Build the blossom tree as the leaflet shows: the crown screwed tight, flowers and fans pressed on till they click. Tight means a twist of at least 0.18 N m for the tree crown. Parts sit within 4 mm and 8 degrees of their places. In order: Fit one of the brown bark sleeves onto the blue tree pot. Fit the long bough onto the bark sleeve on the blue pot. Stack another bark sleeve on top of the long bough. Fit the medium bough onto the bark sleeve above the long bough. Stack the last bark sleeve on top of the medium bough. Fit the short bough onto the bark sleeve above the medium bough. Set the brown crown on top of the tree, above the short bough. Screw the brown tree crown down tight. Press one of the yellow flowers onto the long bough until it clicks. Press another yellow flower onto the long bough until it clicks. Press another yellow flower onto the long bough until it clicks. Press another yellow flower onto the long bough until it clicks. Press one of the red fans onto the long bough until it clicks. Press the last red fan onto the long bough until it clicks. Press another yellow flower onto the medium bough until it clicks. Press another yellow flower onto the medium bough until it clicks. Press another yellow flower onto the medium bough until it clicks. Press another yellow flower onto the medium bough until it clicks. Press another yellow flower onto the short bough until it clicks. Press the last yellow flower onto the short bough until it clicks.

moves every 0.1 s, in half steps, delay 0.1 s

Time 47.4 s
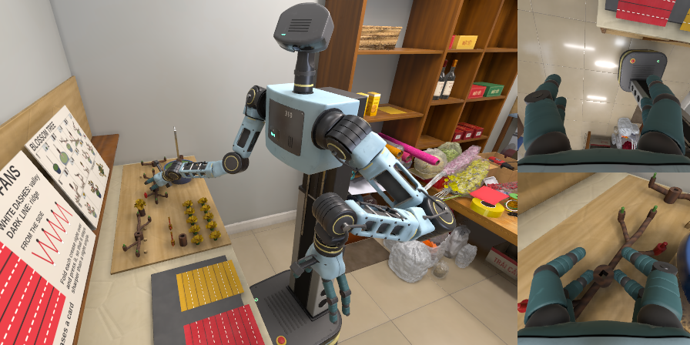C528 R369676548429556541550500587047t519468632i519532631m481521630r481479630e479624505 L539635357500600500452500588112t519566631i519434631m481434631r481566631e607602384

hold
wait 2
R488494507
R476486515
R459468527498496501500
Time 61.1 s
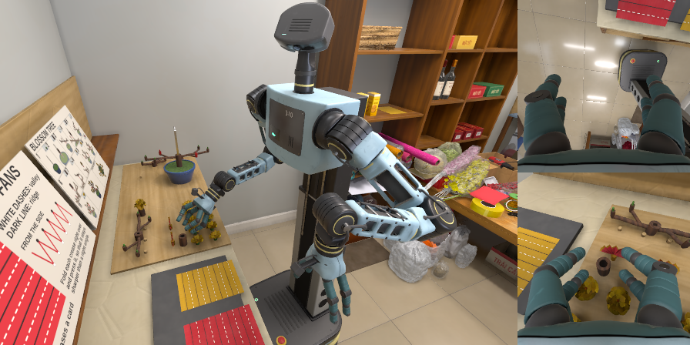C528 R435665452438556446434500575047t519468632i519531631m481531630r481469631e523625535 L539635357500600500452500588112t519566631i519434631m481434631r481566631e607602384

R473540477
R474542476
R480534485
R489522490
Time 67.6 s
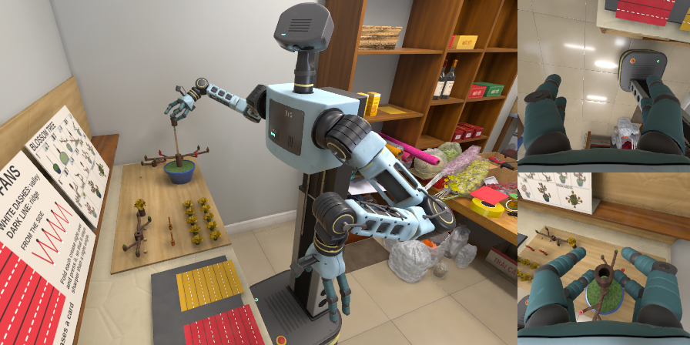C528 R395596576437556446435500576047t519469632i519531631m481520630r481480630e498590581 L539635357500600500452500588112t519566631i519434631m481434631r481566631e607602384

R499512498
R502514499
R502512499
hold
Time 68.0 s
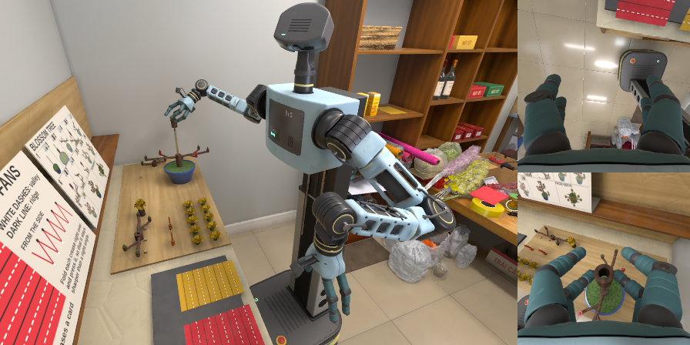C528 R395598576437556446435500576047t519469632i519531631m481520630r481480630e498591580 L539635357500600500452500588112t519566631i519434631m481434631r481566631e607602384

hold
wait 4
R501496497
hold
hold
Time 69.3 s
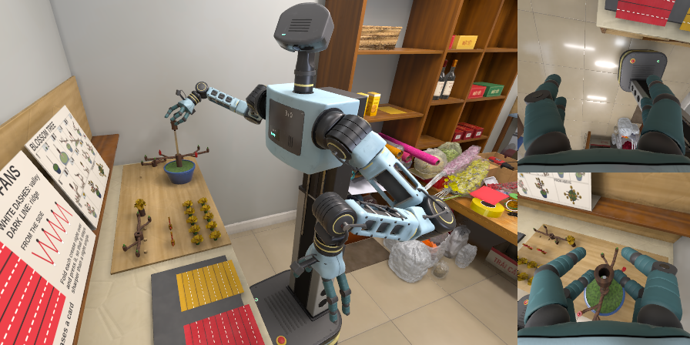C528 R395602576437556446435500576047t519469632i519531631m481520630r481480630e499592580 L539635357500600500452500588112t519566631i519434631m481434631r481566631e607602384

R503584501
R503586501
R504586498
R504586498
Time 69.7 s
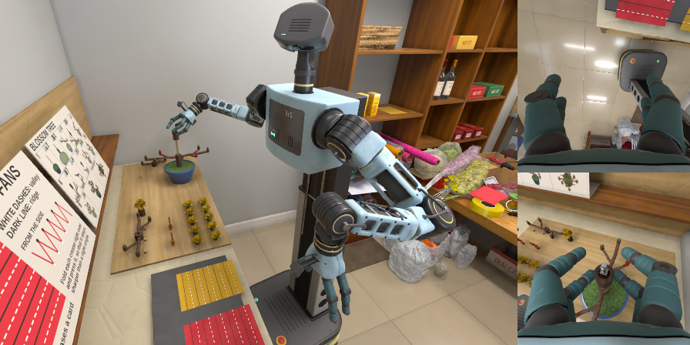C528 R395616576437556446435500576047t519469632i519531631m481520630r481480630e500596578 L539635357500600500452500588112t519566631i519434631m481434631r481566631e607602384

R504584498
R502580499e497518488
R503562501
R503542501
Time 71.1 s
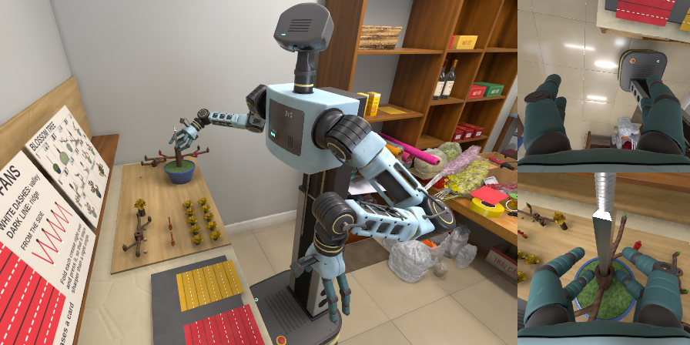C528 R396636576437556446435500576049t519467632i519532631m481524630r481478630e500601574 L539635357500600500452500588112t519566631i519434631m481434631r481566631e607602383

R546460535m500506501r500492501
R564446535m500507501r500492501
R582438527
R593438503r500496500
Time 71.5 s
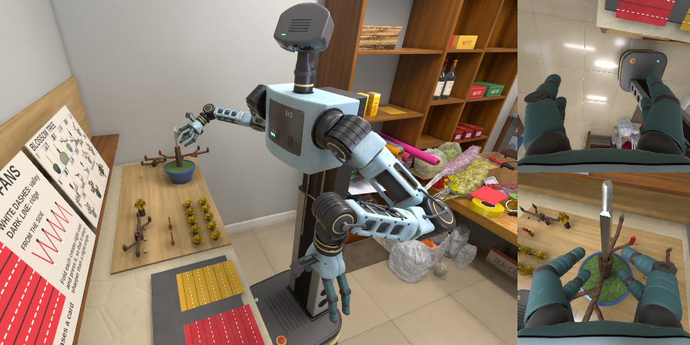C528 R404629582437556446435500576048t519468632i519531631m481529631r481471631e505600575 L539635357500600500452500588112t519566631i519434631m481434631r481566631e607602383

R599442472r500498500
R594452441t500501499m500501500
R586462423e586524456
R572472425e569524454
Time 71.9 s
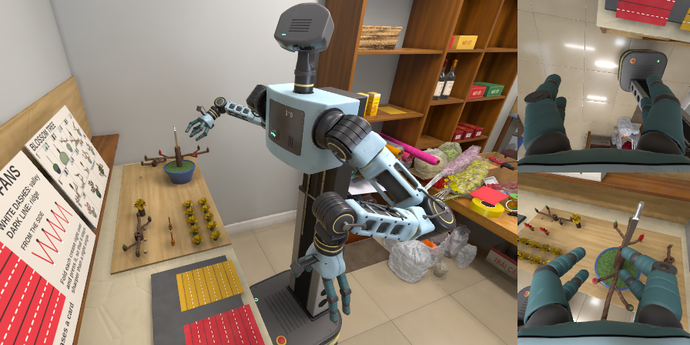C528 R419620577436556447436499576047t519468631i519531631m481531631r481469631e520600573 L539635357500600500452500588112t519566631i519434631m481434631r481566631e607602383

R558478438
R535486461
hold
hold
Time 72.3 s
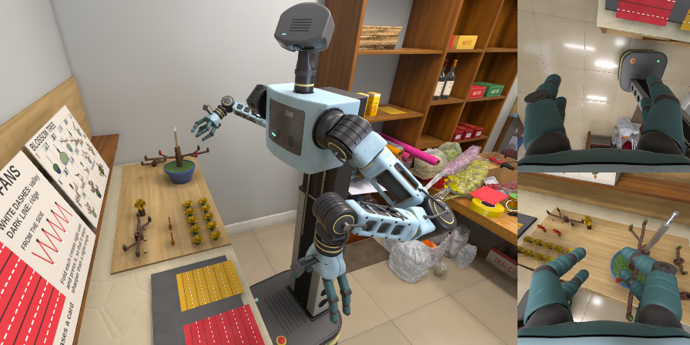C528 R428616568437556447435499576046t519469631i519531631m481531631r481469631e530603566 L539635357500600500452500588112t519566631i519434631m481434631r481566631e607602384

hold
R500500500
hold
hold
hold
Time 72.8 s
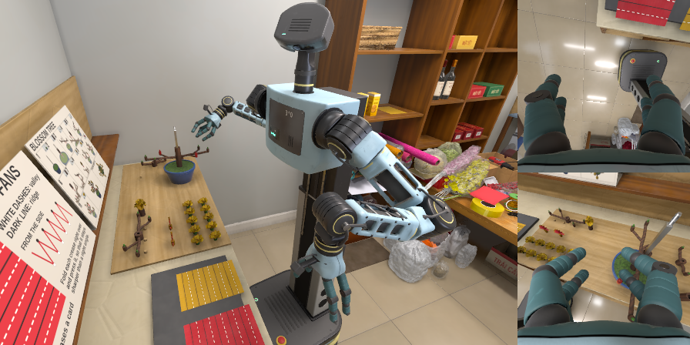C528 R429616567437556446435500576046t519469631i519531631m481531631r481469631e531603566 L539635357500600500452500588112t519566631i519434631m481434631r481566631e607602384

B498498506
B495495518
B492492531
B489488543
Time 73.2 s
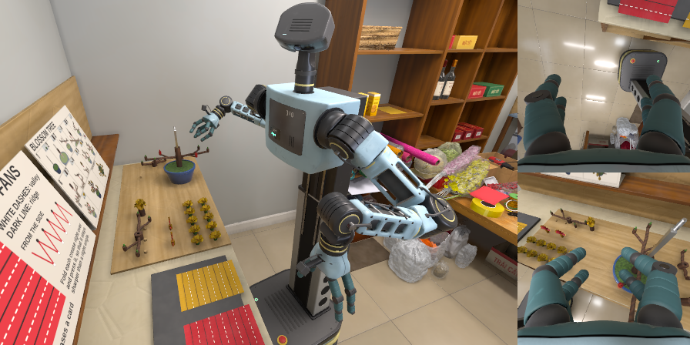C528 R426616564439556444432500574046t519469631i519531631m481531631r481469631e529603567 L543635358500600500449500586112t519566631i519434631m481434631r481566631e609602386

B486485553
B484482563
B483480570
B481478576
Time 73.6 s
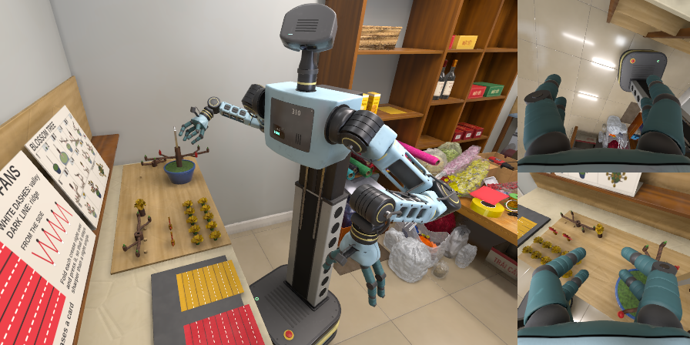C528 R415616553449556435421500562046t519469631i519531631m481531631r481469631e518603571 L564635368500600500436500577112t519566631i519434631m481434631r481566631e623602404

B480478579
B480477580
B481478579
B481479575
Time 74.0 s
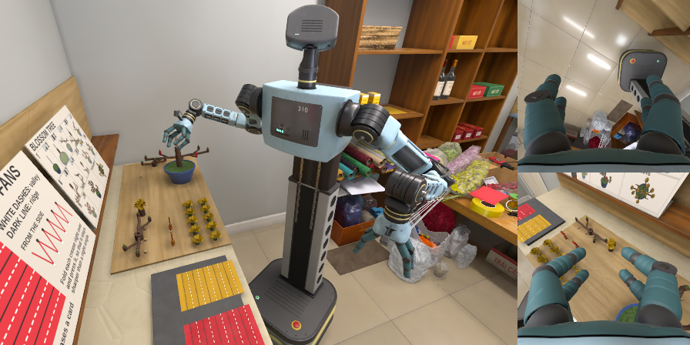C528 R403616533465556425409500542046t519469631i519531631m481531631r481469631e499603574 L590635387500600500420500560112t519566631i519434631m481434631r481566631e640602435

B482480570
B484482562
B487485553
B490489542
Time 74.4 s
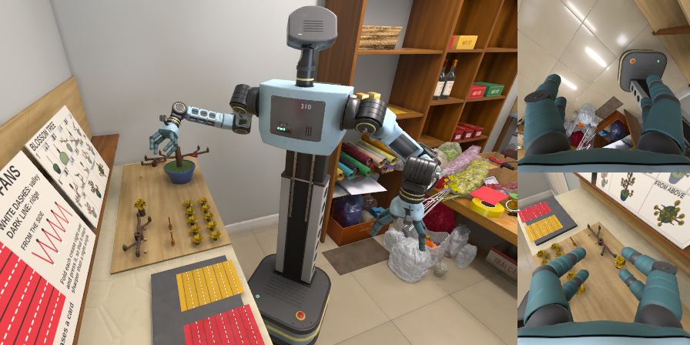C528 R397616514480556419403500524046t519469631i519531631m481531631r481469631e482603573 L609634407500600500410500543112t519566631i519434631m481434631r481566631e648602465

B492492530
B495495517
hold
hold
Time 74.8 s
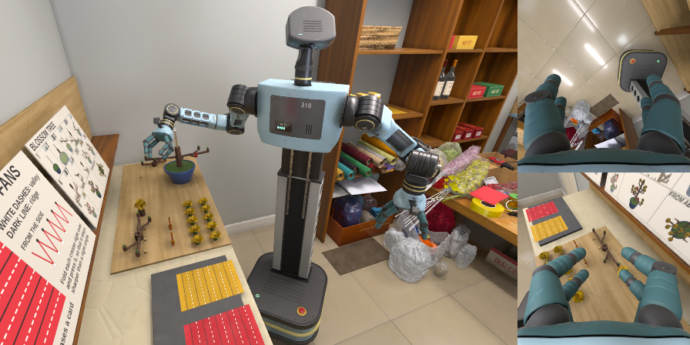C528 R395616507486556418401500516046t519469631i519531631m481531631r481469631e474603571 L615635416500600500407500536112t519566631i519434631m481434631r481566631e650602480

hold
hold
hold
hold
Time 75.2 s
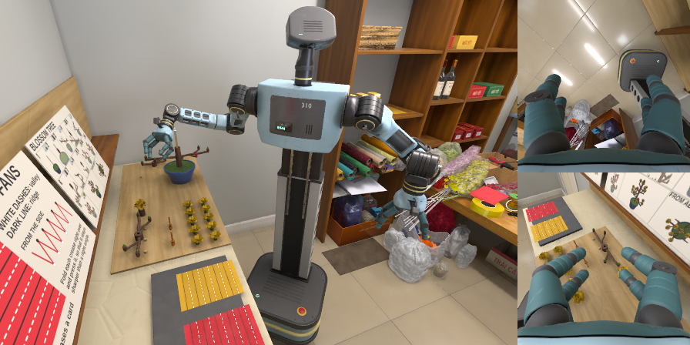C528 R395616506486556418401500516046t519469631i519531631m481531631r481469631e474603571 L615635416500600500407500536112t519566631i519434631m481434631r481566631e650602480

R498510490500498500500
R495520478502496499500
R489536461502492499500
R484550448504488500500
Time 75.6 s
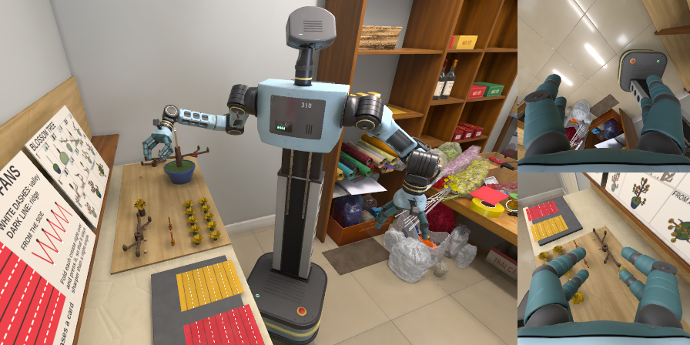C528 R395618504488556418401500515046t519469631i519531631m481531631r481469631e473604570 L615635416500600500407500537112t519566631i519434631m481434631r481566631e650602480

R478568431506482499500
R476578421509476500500
R475586413509472500500
R475586413509470500500
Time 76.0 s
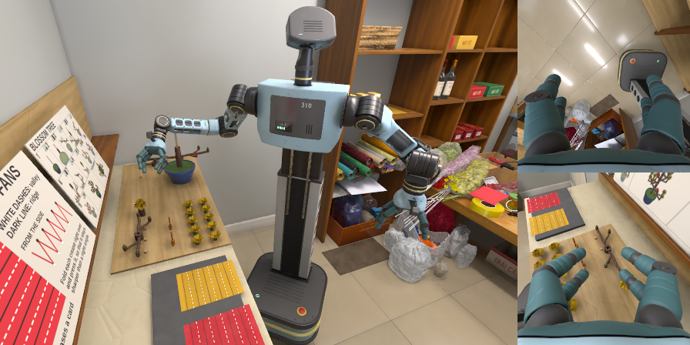C528 R391629493497559419400500504046t519469631i519531631m481531631r481469631e465605566 L615635416500600500407500536112t519566631i519434631m481434631r481566631e650602480

R475586413510468502500
R475586413512468501500
R477588412512468503500
R478588414511470504500
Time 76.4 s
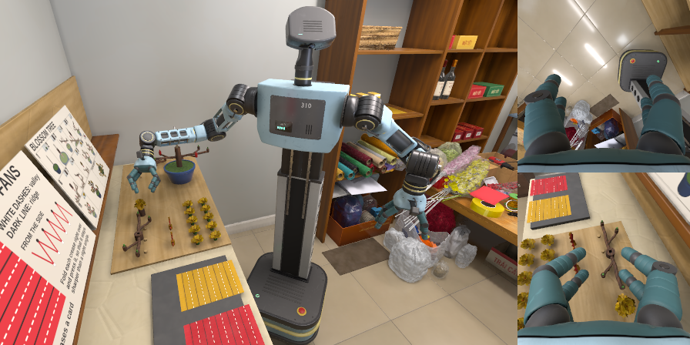C528 R387644478512563423401501485046t519469631i519531631m481531631r481469631e451606557 L614635416500600500407500536112t519566631i519434631m481434631r481566631e650602480

R480590415511472504500
R481588417509474505500
R487580429508480503500
R493566444506488504500
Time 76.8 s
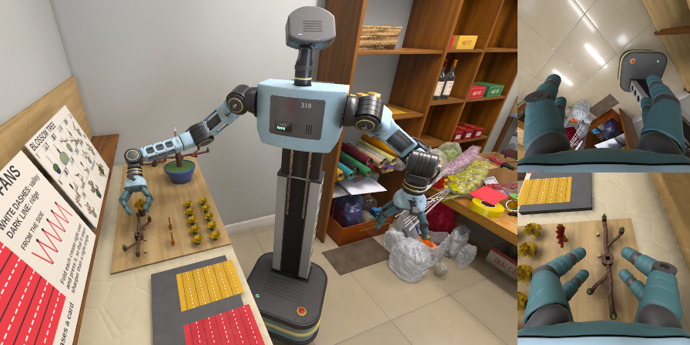C528 R384660464524566429405501469046t519469631i519531631m481531631r481469631e438606540 L614635416500600500407500536112t519566631i519434631m481434631r481566631e650602480

R499542468503494503500
hold
hold
hold
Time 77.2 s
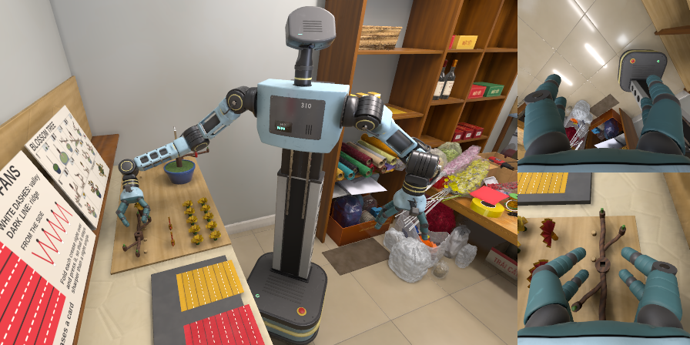C528 R383667459526568431406500465046t519469631i519531631m481531631r481469631e434607529 L614635415500600500407500537112t519566631i519434631m481434631r481566631e650602480

hold
hold
R508516488
R513532479501498502500
R517546473
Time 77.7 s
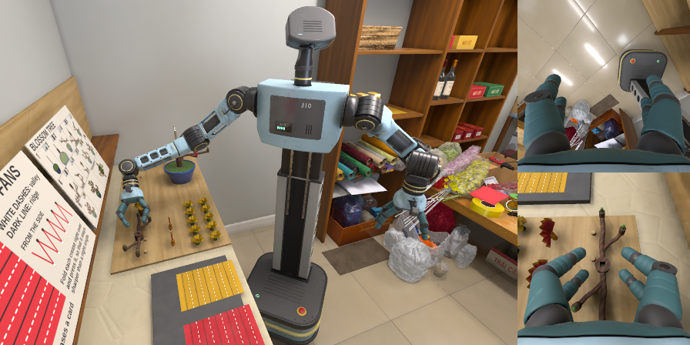C528 R383667458526568431406500465046t519469631i519531631m481531631r481469631e435607529 L614635416500600500407500536112t519566631i519434631m481434631r481566631e650602480

R515546474
R511538480500500500500
R507524486
R504512494
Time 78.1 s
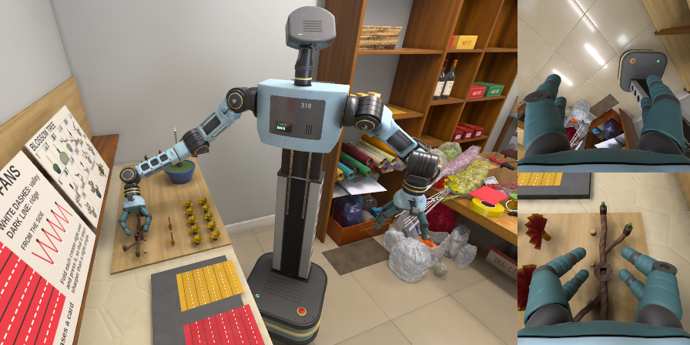C528 R386675454526568432407500464046t519469631i519531631m481531631r481469631e435609522 L614635415500600500407500537112t519566631i519434631m481434631r481566631e650602480

hold
hold
hold
Rm500491500r500509500
Rm500490501r500510501
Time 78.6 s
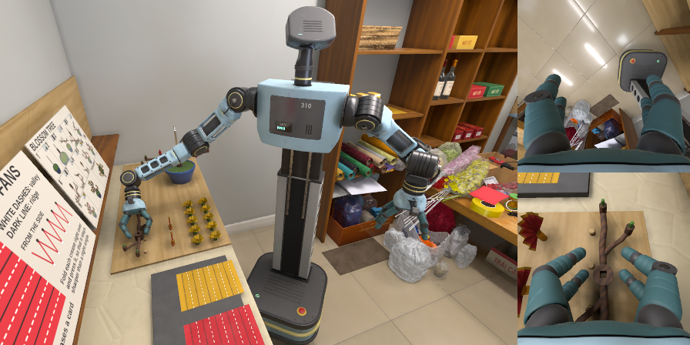C528 R386676453526568432407500464046t519469631i519531631m481531631r481469631e435609521 L614635416500600500407500536112t519566631i519434631m481434631r481566631e650602480

Rm500483496r500517496
Rm500483495r500517495
Rm500483494r500517494
Rm500483494r500517494
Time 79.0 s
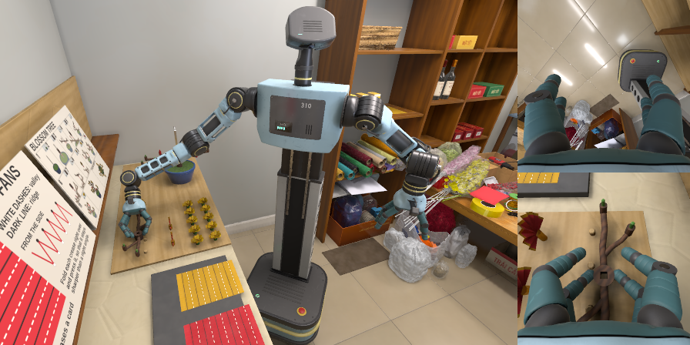C528 R386676453526568432407500464046t519469631i519531631m481521630r481479630e435609521 L614635416500600500407500536112t519566631i519434631m481434631r481566631e650602480

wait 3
R501484502
R501466502
R504436505
R508412508
R516388512e498480580
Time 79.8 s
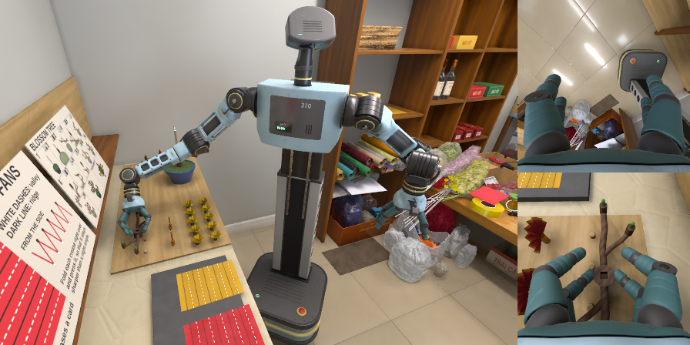C528 R386672453526569432407500464046t519469631i519531631m481521630r481479630e435609524 L614635415500600500407500536112t519566631i519434631m481434631r481566631e650602480

R522372516
R530364518
R533362520
R536362523
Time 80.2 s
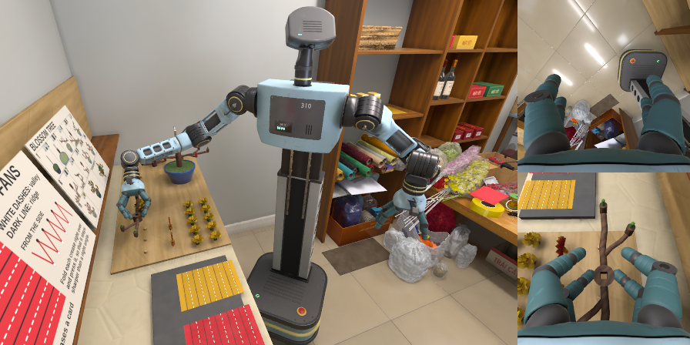C528 R389653455525569432406499465046t519469631i519531631m481521630r481479630e435605538 L614635416500600500407500536112t519566631i519434631m481434631r481566631e650602480

R537364525
R538364527
R538364527
R541364528
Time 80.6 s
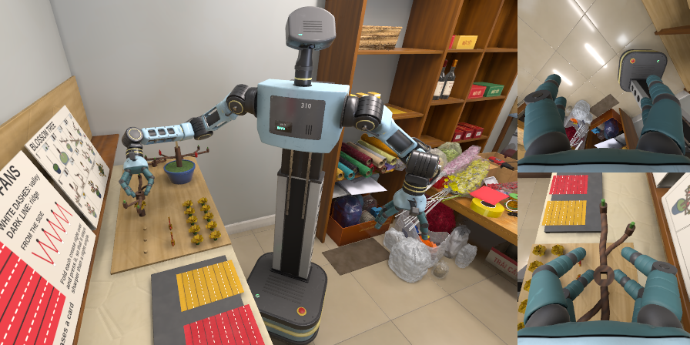C528 R394630459525569432406499465046t519469631i519531631m481521630r481479630e437601547 L614635416500600500407500536112t519566631i519434631m481434631r481566631e650602480

R541364528
R541366528
R539368529e489476509
R535384526
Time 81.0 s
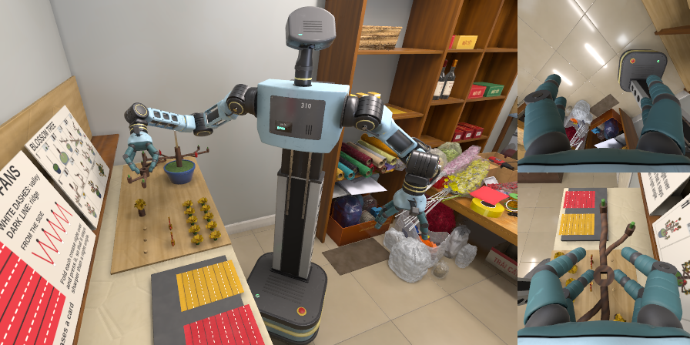C528 R401608463525569432406499465046t519469631i519531631m481521630r481479630e437598551 L614635416500600500407500536112t519566631i519434631m481434631r481566631e650602480

R529404522
R519440514
R510468507
hold
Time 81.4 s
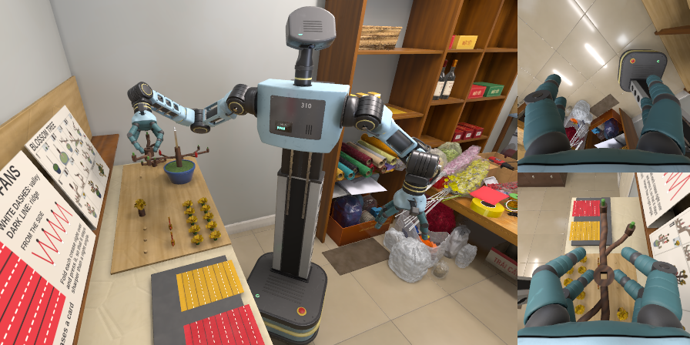C528 R406591467525569432407499464046t519469631i519531631m481521630r481479630e435595552 L614635416500600500407500536112t519566631i519434631m481434631r481566631e650602480

hold
hold
hold
B497498497
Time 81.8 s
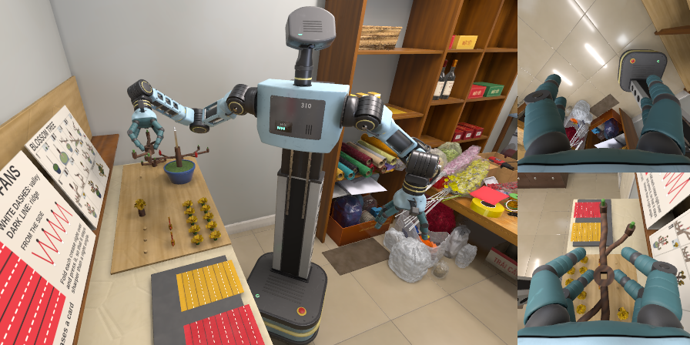C528 R406590467526568432407500464046t519469631i519531631m481521630r481479630e435595551 L614635416500600500407500536112t519566631i519434631m481434631r481566631e650602480

B490492489
B479485476
B467477464
B457471454
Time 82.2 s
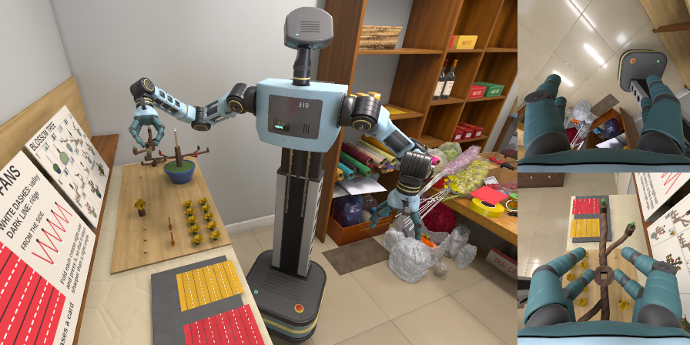C528 R403590479523569431405500468046t519469631i519531631m481521630r481479630e435595560 L609635418500600501409499541112t519566631i519434631m481434631r481566631e647602481

B451467448
B448465444
B447465443
B450467446
